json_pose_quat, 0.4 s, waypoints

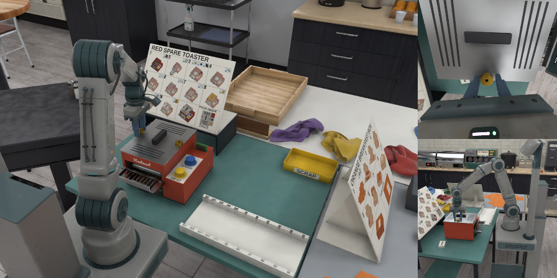R 466 150 187, 0 0 -100, -100 -8 0, 36. Base. Camera -421 -522 913, 75 33 -58, 40 -92 0
{"arm": {"position": [0.466, 0.150, 0.187], "rotation": [0.001, -0.734, 0.679, -0.002], "gripper": 0.036}, "base": [0.000, 0.000, 0.000]}

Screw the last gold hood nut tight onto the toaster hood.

{"arm": {"position": [0.467, 0.149, 0.188], "rotation": [0.002, -0.959, 0.282, -0.001]}}
